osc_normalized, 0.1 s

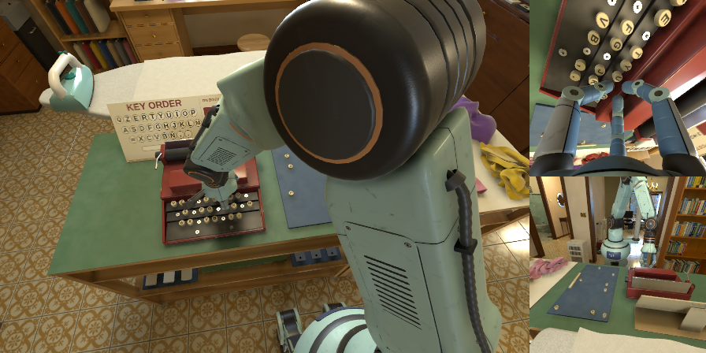R 403 271 914, 27 0 -96, 96 10 27, 16, tips 0 -17 146, 13 8 146, -14 8 146. Base. Head -8 56. Camera 43 201 1515, 55 -8 -83, -14 -99 0

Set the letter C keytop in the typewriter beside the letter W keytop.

[-0.023, -0.121, 0.027, -0.037, 0.016, 0.136, 0.66, 0.000, 0.000, 0.000, 0.000, 0.000, 0.000, 0.000, 0.000, 0.000, 0.000, 0.000, 0.000, 0.000, 0.000]
